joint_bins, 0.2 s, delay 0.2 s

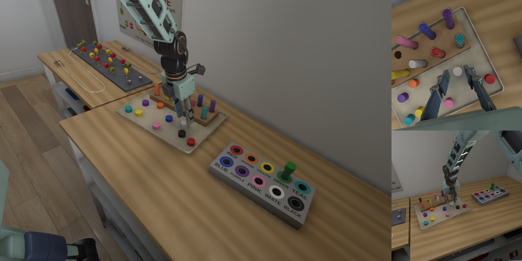R joints -30 48 1 90 -9 27 22, 575 297 53, 25 7 -96, 28 -96 0, 43. Torso joints 369. Base. Camera 287 -248 517, 41 64 -65, 89 -45 10

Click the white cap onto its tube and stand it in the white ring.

128 131 127 128 128 125 128 80 128 128 128 128
